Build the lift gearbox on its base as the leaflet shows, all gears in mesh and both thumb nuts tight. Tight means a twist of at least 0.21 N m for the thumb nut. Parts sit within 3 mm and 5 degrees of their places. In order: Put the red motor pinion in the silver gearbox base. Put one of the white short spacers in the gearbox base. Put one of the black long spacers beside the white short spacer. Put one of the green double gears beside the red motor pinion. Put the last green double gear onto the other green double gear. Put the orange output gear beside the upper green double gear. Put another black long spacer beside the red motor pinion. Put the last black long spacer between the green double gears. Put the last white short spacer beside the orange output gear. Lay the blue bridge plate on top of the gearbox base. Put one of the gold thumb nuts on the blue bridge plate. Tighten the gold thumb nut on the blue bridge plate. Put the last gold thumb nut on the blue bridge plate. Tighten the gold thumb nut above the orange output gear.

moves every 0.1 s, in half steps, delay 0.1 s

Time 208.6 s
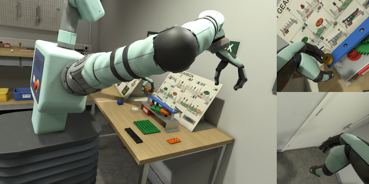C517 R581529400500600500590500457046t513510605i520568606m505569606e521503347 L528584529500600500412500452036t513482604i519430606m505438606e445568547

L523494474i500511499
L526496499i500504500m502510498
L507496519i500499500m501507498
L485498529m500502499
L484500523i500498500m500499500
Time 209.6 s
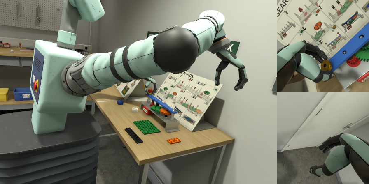C517 R581529399500600500590500457046t513510605i520568606m505569606e521503346 L532584528500600500412500453031t513482604i520439605m505439605e447567546

hold
hold
hold
hold
L501498502t500496500i500504500m500504500
hold
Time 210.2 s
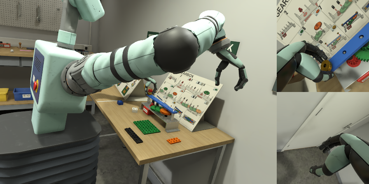C517 R581529399500600500590500457046t513510605i520568606m505569606e521503347 L532584528500600500412500453031t513482604i520439605m505439605e447567546

Lt500496500i500504500m500504500
L498498501t500501500i500504500m500505500
Li500504500
Li500504500m500502500
Li500504500m500499500
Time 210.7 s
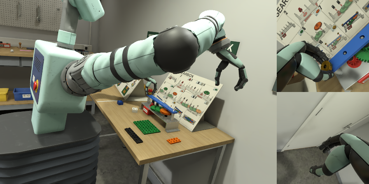C517 R581529399500600500590500457046t513510605i520568606m505569606e521503347 L532584528500600500412500453024t513482604i520445605m505445605e447567546

L496496500500502500500i500504500
L496496500500514500500t500493499i500502499m500503499
L496496500500526500500t501485497i499506498m500508498
L496498502499532498500t502480495i498508497m499510496
L496498502499532498500i498509497
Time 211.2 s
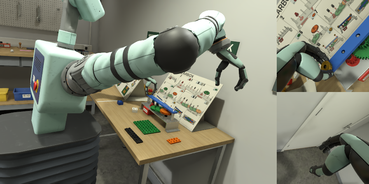C517 R581529399500600500590500457046t513510605i520568606m505569606e521503347 L532584528500600500406500465021t514480604i520447605m506445605e446567546

L496496502500532500500t500479494i498509497m499510496
L496496502500534500500t498478492i498511496m500511495
L496498502500534500500t497476491i498512496m500512495
L496496502500534500500
L499496503500534500500t494477491
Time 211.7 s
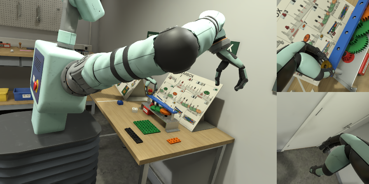C517 R581529399500600500590500457046t513510605i520568606m505569606e521503347 L532584528500600500400500496018t519478604i519447605m504447605e443568548

L499496503500534500500i499513495m501511495
L496496502499532498500t491477491
L496496502499534498500
L499496503500534500500t489477491i498512495
L498496501500534500500
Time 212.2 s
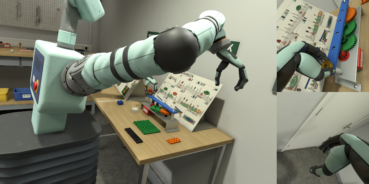C517 R581529399500600500590500457046t513510605i520568606m505569606e521503347 L532584529500600500404501528019t519479604i521447605m505448604e443568548

L497496499500534500500t490475491i498512496m500508497
L497496499500534500500
L498496501502534499500t489475491
L500498504502532499500
L500498504500520500500t488476490i498510496m500510495
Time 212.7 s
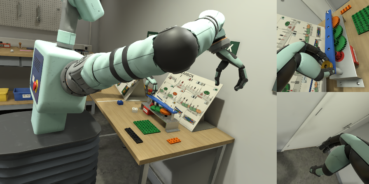C517 R581529399500600500590500457046t513510605i520568606m505569606e521503347 L532584528501600500417500556018t518478604i521448605m505448605e446566547

hold
hold
hold
L498498501500500500500
hold
hold
